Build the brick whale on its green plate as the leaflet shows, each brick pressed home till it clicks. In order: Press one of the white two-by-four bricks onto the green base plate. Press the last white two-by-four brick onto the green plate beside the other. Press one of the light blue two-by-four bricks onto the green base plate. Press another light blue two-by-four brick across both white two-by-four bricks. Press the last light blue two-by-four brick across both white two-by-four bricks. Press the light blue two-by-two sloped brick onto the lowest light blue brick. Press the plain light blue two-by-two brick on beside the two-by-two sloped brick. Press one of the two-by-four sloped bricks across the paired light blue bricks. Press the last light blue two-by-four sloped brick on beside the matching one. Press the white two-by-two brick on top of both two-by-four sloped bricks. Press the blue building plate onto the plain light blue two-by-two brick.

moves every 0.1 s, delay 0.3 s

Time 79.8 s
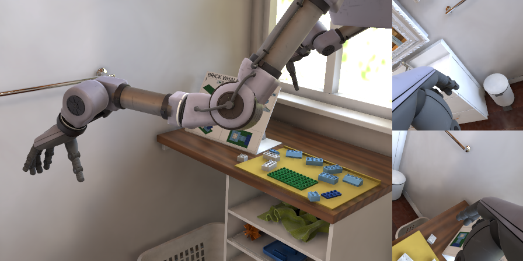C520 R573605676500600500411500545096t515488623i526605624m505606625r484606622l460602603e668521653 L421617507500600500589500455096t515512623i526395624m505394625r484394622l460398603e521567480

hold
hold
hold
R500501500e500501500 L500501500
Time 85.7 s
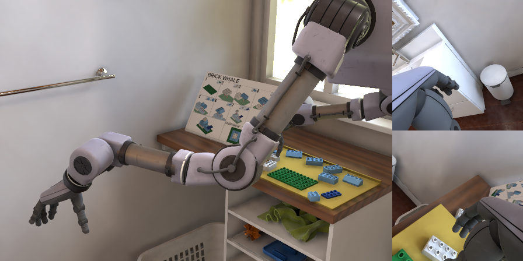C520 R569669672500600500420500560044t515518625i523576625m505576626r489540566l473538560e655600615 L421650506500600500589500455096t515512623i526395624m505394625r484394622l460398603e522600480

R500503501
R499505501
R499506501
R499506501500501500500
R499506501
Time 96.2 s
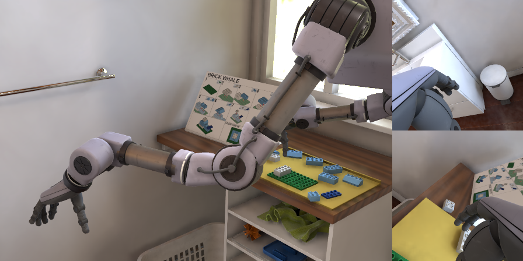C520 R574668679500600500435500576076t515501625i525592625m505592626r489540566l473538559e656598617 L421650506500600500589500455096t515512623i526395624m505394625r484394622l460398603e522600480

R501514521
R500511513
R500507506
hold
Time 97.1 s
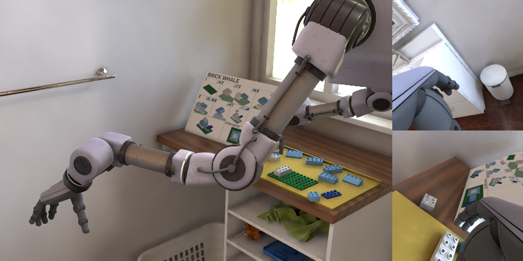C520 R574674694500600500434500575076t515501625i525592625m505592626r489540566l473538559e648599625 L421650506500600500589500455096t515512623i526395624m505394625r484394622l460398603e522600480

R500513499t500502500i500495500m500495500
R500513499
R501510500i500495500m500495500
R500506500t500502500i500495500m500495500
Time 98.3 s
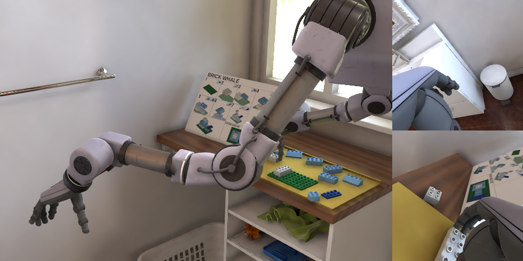C520 R575679694500600500435500576062t515503625i523580626m505580626r489540566l473538559e645601623 L421650506500600500589500455096t515512623i526395624m505394625r484394622l460398603e522600480

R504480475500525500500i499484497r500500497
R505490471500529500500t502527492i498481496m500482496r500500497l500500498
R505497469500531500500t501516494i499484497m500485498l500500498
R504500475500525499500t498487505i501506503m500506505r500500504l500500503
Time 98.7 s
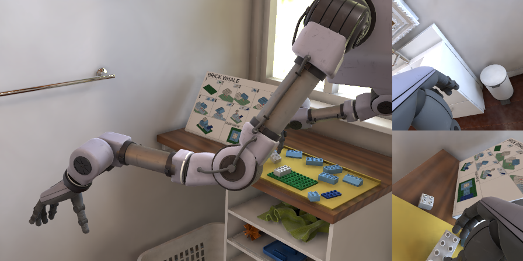C520 R576670686500600500457500591019t516533622i522567623m505567621r489540563l473538557e651601617 L421650506500600500589500455096t515512623i526395624m505394625r484394622l460398603e522600480

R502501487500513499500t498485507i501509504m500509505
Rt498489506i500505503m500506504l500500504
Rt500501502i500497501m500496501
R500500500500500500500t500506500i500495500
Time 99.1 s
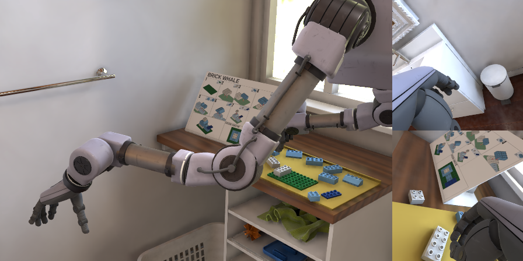C520 R578669676500600501491499600017t515533623i522564625m505565625r489540564l473538558e647606606 L421650506500600500589500455096t515512623i526395624m505394625r484394622l460398603e522600480

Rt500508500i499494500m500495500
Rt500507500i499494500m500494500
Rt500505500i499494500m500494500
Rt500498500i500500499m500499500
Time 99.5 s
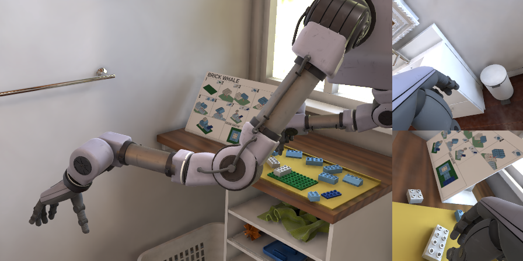C520 R578669677500600501491499600010t515536625i522560626m505561626r489540566l473538560e647606606 L421650506500600500589500455096t515512623i526395624m505394625r484394622l460398603e522600480

Rt500493500i501506500m500505500
R500500501499499500500t500489500i501510500m500509500
R499500501t500488499i501511500m500511499
R498499502500499500500t500488500i501511500m500511500
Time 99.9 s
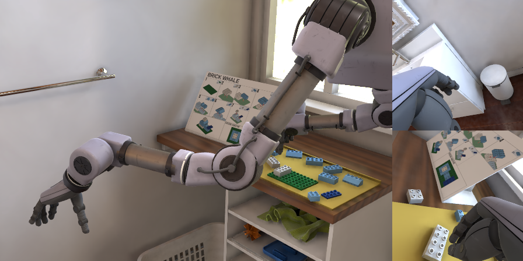C520 R578669677500600501491499600006t515537625i521557625m505558626r489540566l473538560e647606606 L421650506500600500589500455096t515512623i526395624m505394625r484394622l460398603e522600480

R497500502500498500500t500488500i501511500m500511500
R497500502500497500500t500488500i501511500m500511500
R498500503500497500500t500488500i501511500m500511500
R498500503500497501500t500488500i501511500m500512500
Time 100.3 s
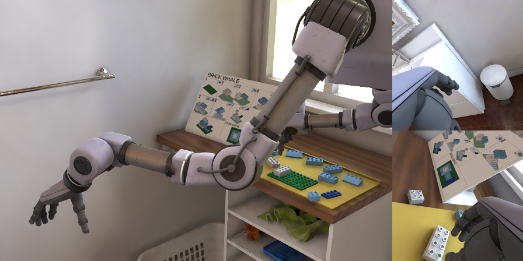C520 R578669677500600500489500599034t515523625i523571625m505571625r489540566l473538560e647606607 L421650506500600500589500455096t515512623i526395624m505394625r484394622l460398603e522600480

R497500503t500489500i501511500m500511500
R497500502500498500500t500490500i501510500m500511500
R497500502500497500500m500507500
R498500502500497500500
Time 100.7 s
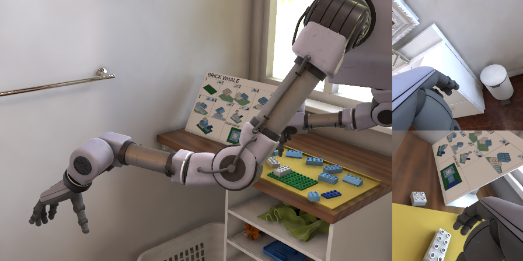C520 R577669678500600500485500599062t515508625i524585625m505586625r489540566l473538560e647606608 L421650506500600500589500455096t515512623i526395624m505394625r484394622l460398603e522600480

R498500503500497500500
R497500503500497500500
R497503502500498500500
R498508501500498500500
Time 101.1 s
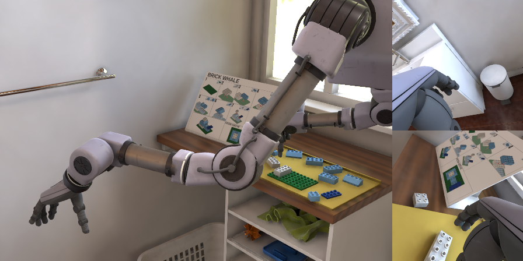C520 R575669679500600500481500598075t515502625i525592625m505592625r489540566l473538560e647605609 L421650506500600500589500455096t515512623i526395624m505394625r484394622l460398603e522600480

R499511500
R499511500
R499507501
hold
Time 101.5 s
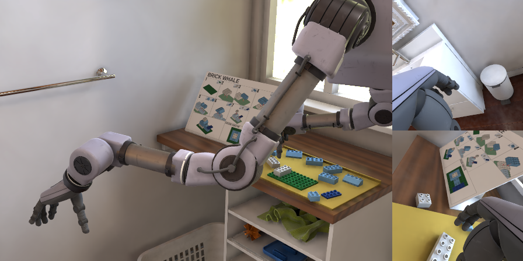C520 R574672680500600500478500598076t515502625i525592625m505592625r489540566l473538560e645606609 L421650506500600500589500455096t515512623i526395624m505394625r484394622l460398603e522600480

R501500500
hold
hold
hold
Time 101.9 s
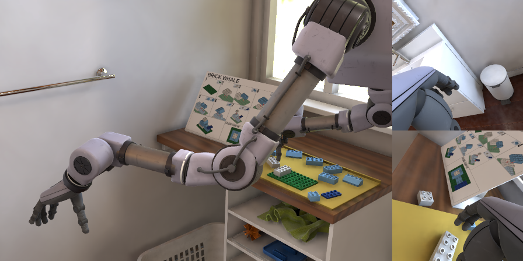C520 R574674680500600500478500598076t515502625i525592625m505592625r489540566l473538560e644606608 L421650506500600500589500455096t515512623i526395624m505394625r484394622l460398603e522600480

R500506500
R500512500i500499500m500498500
R499514499t500503500i500495500m500495500
R500513499
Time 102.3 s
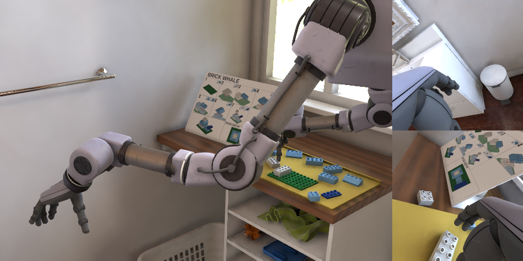C520 R574675680500600500478500598076t515502625i525592625m505592625r489540566l473538560e644607608 L421650506500600500589500455096t515512623i526395624m505394625r484394622l460398603e522600480

R500510500t500503500i500495500m500495500
R500506501t500503500i500495500m500495500
Rt500503500i500495500m500495500
Rt500503500i500495500m500495500
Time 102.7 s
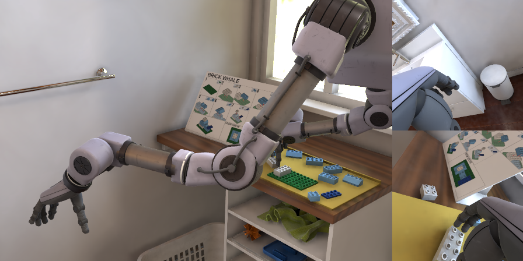C520 R574680680500600500478500598068t515504625i524587625m505587625r489540566l473538560e641608607 L421650506500600500589500455096t515512623i526395624m505394625r484394622l460398603e522600480

Rt500503500i500495500m500495500
R500499499t500499500i500501500m500499500
R501493498500502500500t500512500i500495500m500495499r500500499l500500499
R502486496500504500500t501525498i499489499m500490498r500500497l500500497
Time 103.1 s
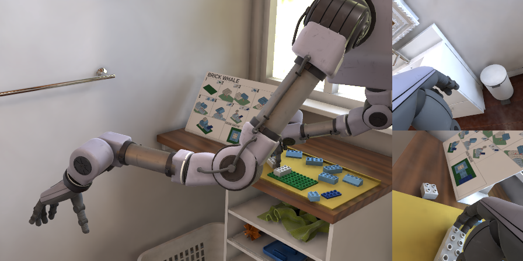C520 R574681680500600500478500598061t515506625i524582625m505582625r489540566l473538560e641608607 L421650506500600500589500455096t515512623i526395624m505394625r484394622l460398603e522600480

R503478491500510500500t502535494i499483498m500485496
R504475484500516500500m500484496r500500497
R506482477500523500500t503534494i499481497m500482496r500500497l500500498
R508492473500528499500l500500498
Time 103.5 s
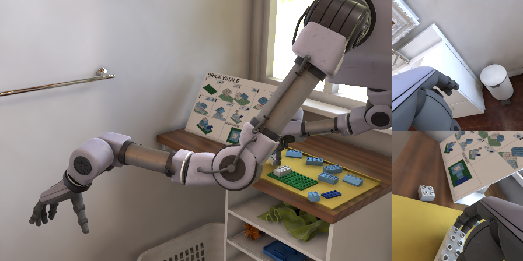C520 R575675678500600500485500599058t514509625i524581626m505582625r489540563l473538557e643607606 L421650506500600500589500455096t515512623i526395624m505394625r484394622l460398603e522600480

R508498469500531499500r500500497l500500498
R508500469500532500500l500500498
R508500469500532500500r500501497l500501498
R509500470499531499500
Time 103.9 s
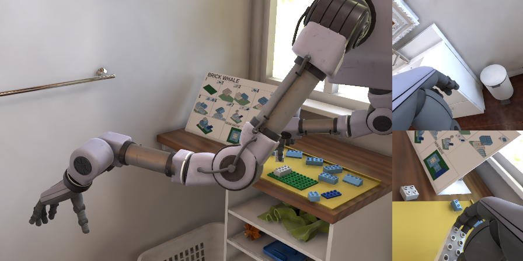C520 R579670667500600500524500597058t514509625i524581625m505581625r489540560l473538555e640610596 L421650506500600500589500455096t515512623i526395624m505394625r484394622l460398603e522600480

R507501472499528499500t504534493r500501498l500501498
R506502476500524500500
R504504484500517500500
R503505490499511499500r500501499l500501499
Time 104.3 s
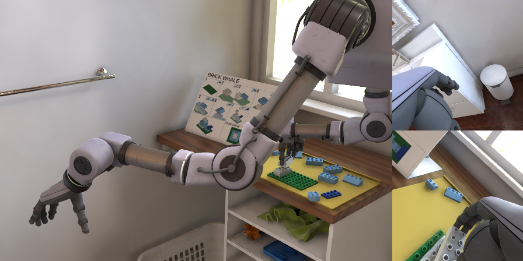C520 R583670655500600500564500577058t514509625i524581625m505581625r488541557l473539553e632612586 L421650506500600500589500455096t515512623i526395624m505394625r484394622l460398603e522600480

R501504496499505499500
hold
hold
hold
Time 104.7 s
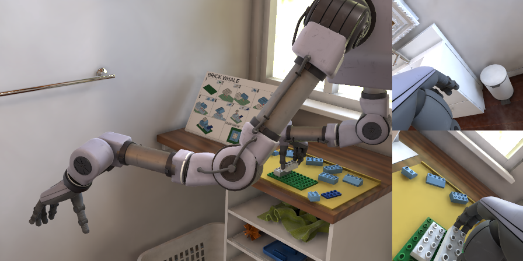C520 R584671650500600500576500565058t515509624i524581625m505581625r488542556l472540551e629612584 L421650506500600500589500455096t515512623i526395624m505394625r484394622l460398603e522600480

R501504500501500500500
R501509500501500501500
R501513499501500501500
R500514501
R500511502
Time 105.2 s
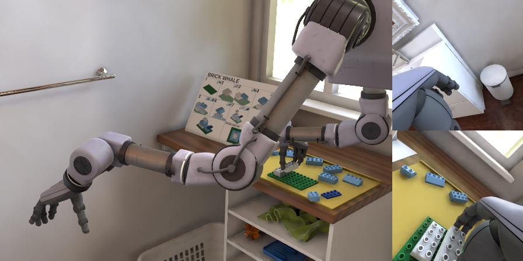C520 R585673650500600501576499564058t515509624i524581625m505581625r488543556l472540551e629612584 L421650506500600500589500455096t515512623i526395624m505394625r484394622l460398603e522600480

R501507503
R501503503
R501503502
hold
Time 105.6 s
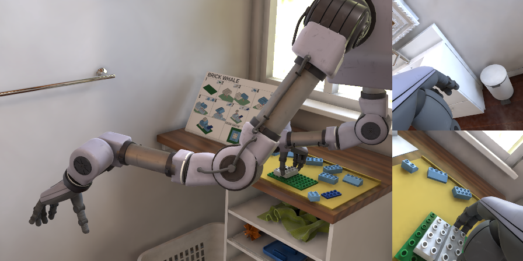C520 R585678650500600501577499564058t515509624i524581625m505581625r488543556l472540551e629612585 L421650506500600500589500455096t515512623i526395624m505394625r484394622l460398603e522600480

R500503500
R500504499
R500505499
R501506499
hold
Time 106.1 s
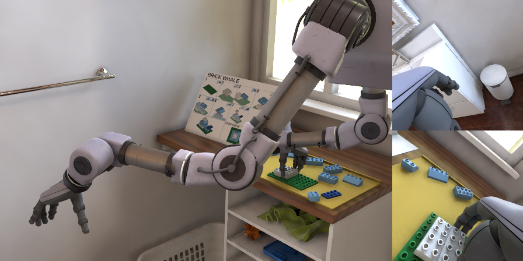C520 R585679651499600502577499564058t515508624i524580625m505580625r488543556l472540551e629612585 L421650506500600500589500455096t515512623i526395624m505394625r484394622l460398603e522600480

R500505498
hold
R500505499t503527497i499487499m500488498
R500503500t501509500i500496500m500496500
R500501500t500499500i500501500m500500501
R500501501m500501500
R500501500i500501500
Rt501500500i500501500m500501499
R500500500t500498500i500503500m500503500
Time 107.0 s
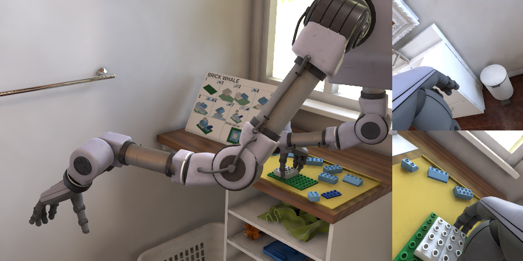C520 R585679651499600501577500564061t515505624i524581625m505581626r488543556l472540551e629612585 L421650506500600500589500455096t515512623i526395624m505394625r484394622l460398603e522600480

Rt500495500i501507500m500508500r500499503l500499502
R500498500t500495500i501508500m500508500r500498506l500499504
R500492500t500498500r500498508l500499504
R500487500t500501500l500499505
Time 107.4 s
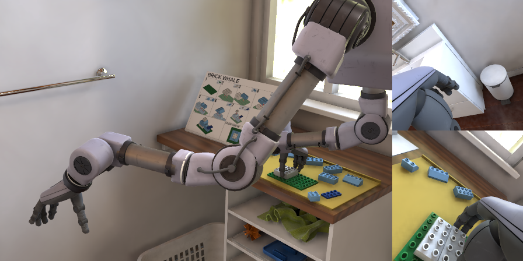C520 R585679651499600501576500564067t515503624i524585625m505585625r488542556l472540551e629612585 L421650506500600500589500455096t515512623i526395624m505394625r484394622l460398603e522600480

R502487501t500502500r500500504l500499504
R505490503r500500502l500499504
R511494509r500500502
R516497514499500499500t500501500
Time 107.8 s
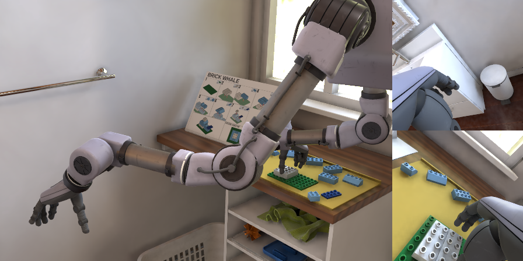C520 R585674651499600501576500564074t515501624i524590625m505590625r489540564l473538557e630612585 L421650506500600500589500455096t515512623i526395624m505394625r484394622l460398603e522600480

R518500515
R515502513
R510506507
R504510502
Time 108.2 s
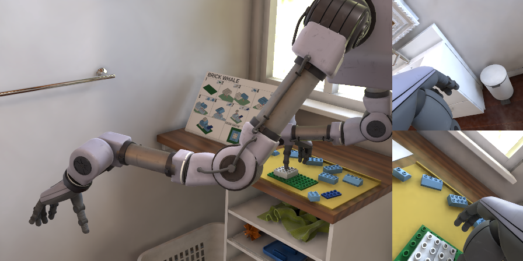C520 R591673656500600500576500564073t515502624i524590625m505590625r489540566l473538560e636611591 L421650506500600500589500455096t515512623i526395624m505394625r484394622l460398603e522600480

R501512498
R501512496
R503515494
R504518492499500499500t501501501
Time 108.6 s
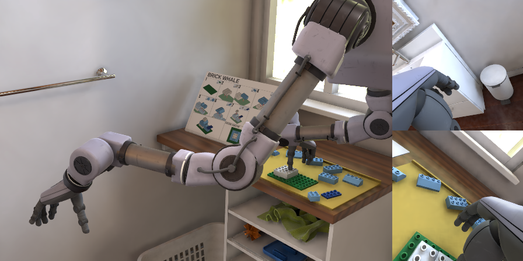C520 R593676658500600501576500564073t514502624i524590625m505590625r489540566l473538560e637611592 L421650506500600500589500455096t515512623i526395624m505394625r484394622l460398603e522600480

R503517492t501502501
hold
hold
hold
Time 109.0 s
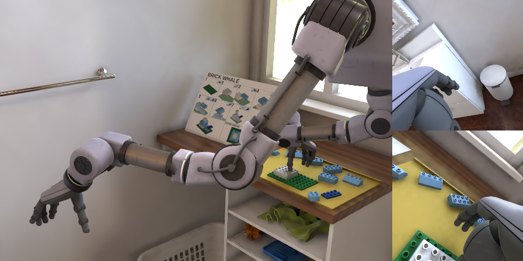C520 R594677658497600499576503565074t515501624i524590625m505590625r489540566l473538560e639610592 L421650507500600500589500455096t515512623i526395624m505394625r484394622l460398603e522600480

R501505496t501503501
R499495499t500505501i500498500m500498500
R499488501t499507500i500495500m500495500
R502485500502499497500t499509500i499492500m500491500
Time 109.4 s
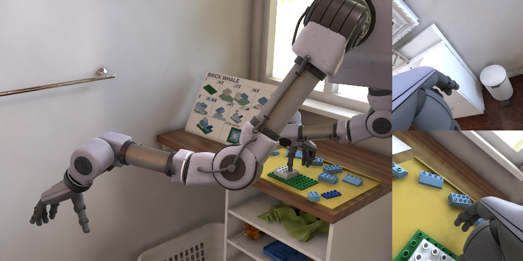C520 R594677658496600498576504565073t516503624i524590625m505590625r489540566l473538560e639610593 L421650507500600500589500455096t515512623i526395624m505394625r484394622l460398603e522600480

R510483495501498498500t500510500i499490500m500490500
R520484489501496499500t500502500i500498500m500499500
R532489483501494500500t500512499i500494500m500495499r500500498l500500498
R540497478500493500500t499500500i500498500m500498500r500499500l500500499
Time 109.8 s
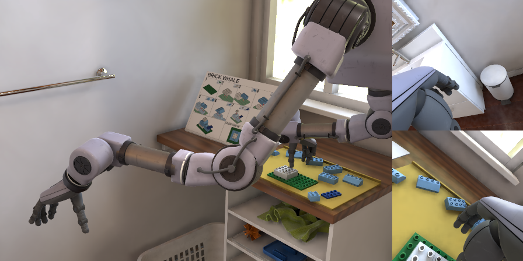C520 R595671657500600499576501565056t515512625i524582625m505582625r489540566l473538560e641610592 L421650506500600500589500455096t515512623i526395624m505394625r484394622l460398603e522600480

R541506477500493499500t500503500i500495500m500495500l500500501
R535512480500494500500t500505500i500497500r500500501l500500501
R525513485500495500500t501517497i499492499m500493499r500501498l500500498
R515510492500497500500t500499500i500499500m500500501r500501500l500501500
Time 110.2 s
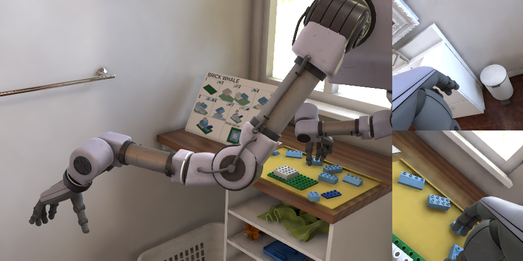C520 R611669650500600500569500572047t515517624i523578625m505578625r489540566l473537559e658603585 L421650506500600500589500455096t515512623i526395624m505394625r484394622l460398603e522600480

R507506497m500500501l500500501
hold
hold
Rt500499500i500501500
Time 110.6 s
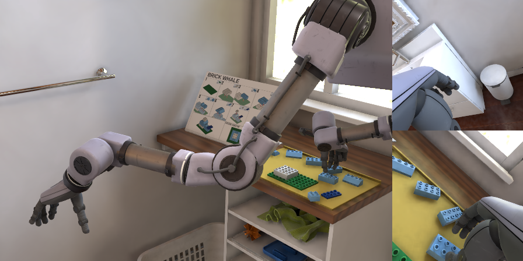C520 R619674646500600500565500576039t515521624i523575625m505576626r489540566l473538559e665598582 L421650506500600500589500455096t515512623i526395624m505394625r484394622l460398603e522600480

R499501500
R500506499
R500512499t500502500i500498500m500497500
R500514499t500505500i500495500m500494500
R500512500t500505500
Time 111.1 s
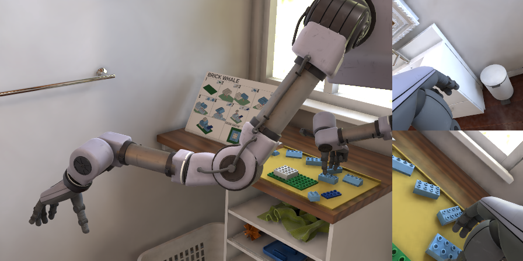C520 R619675646500600500565500576044t515517624i523576625m505576626r489541566l473538560e665598582 L421650506500600500589500455096t515512623i526395624m505394625r484394622l460398603e522600480

R501509500t500505500i500495500m500494500
R500506501t500504500i500495500m500494500
Rt500504500i500495500m500494500
Rt500499500i500495500m500499499
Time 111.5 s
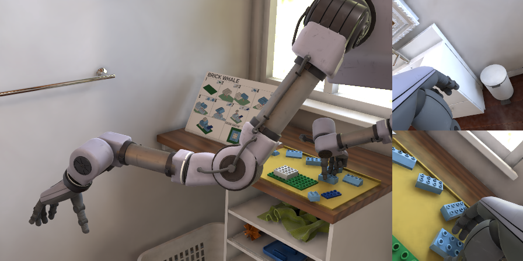C520 R619680645500600500565500576033t515522624i523571625m505570626r489541566l473538560e663600581 L421650506500600500589500455096t515512623i526395624m505394625r484394622l460398603e522600480

Ri499495500
R499499499t501512497i500495498m500493497r500500499l500500499
R496493499500501500500t502526493i499490497m500487496r500500497l500500497
R490485498500502500500t504535488i499486495m500484494
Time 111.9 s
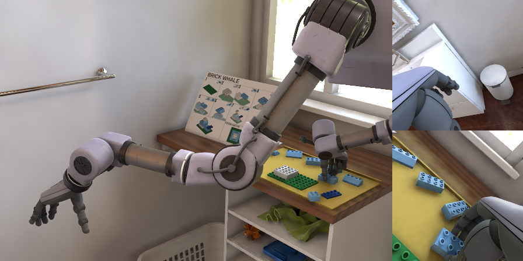C520 R619680646500600500565500576030t515522625i522566626m505567625r489541566l473538560e663600582 L421650506500600500589500455096t515512623i526395624m505394625r484394622l460398603e522600480

R475478497500504500500t503533488r500500497
R462475495500506500500i499485495m500483493r500500497l500500498
R452482494500508500500l500500498
R450493493500508500500r500500497l500500498
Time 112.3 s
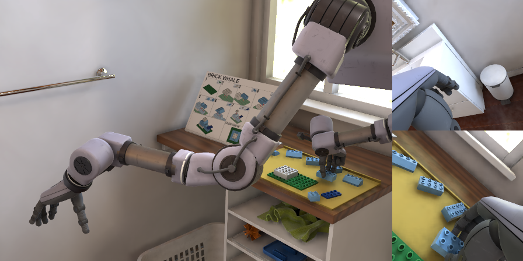C520 R614675645500600500568500573026t515525624i522566625m505566625r489541563l473538557e659602580 L421650506500600500589500455096t515512623i526395624m505394625r484394622l460398603e522600480

R461502494500506500500l500500498
R475505497500504500500r500501497l500501498
R490504499
Rr500501498l500501498
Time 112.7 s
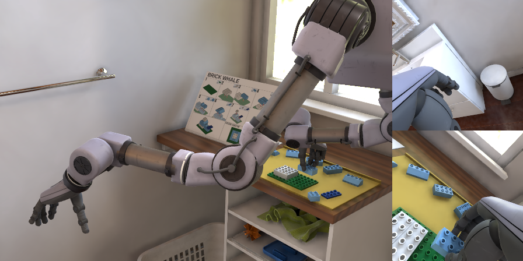C520 R594670641500600500575500566026t515526624i522566625m505566625r489541559l473538555e640609575 L421650506500600500589500455096t515512623i526395624m505394625r484394622l460398603e522600480

hold
Rr500501498l500501498
hold
R500504501498499498500
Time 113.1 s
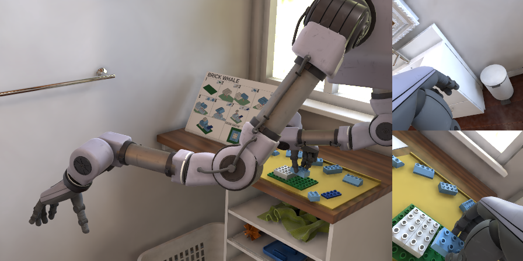C520 R592671641500600500576500565026t515526624i522566625m505566625r488542557l473539552e636610575 L421650506500600500589500455096t515512623i526395624m505394625r484394622l460398603e522600480

R500509501497499497500
R499512501
R499513501
R501511502500500499500
R501507503
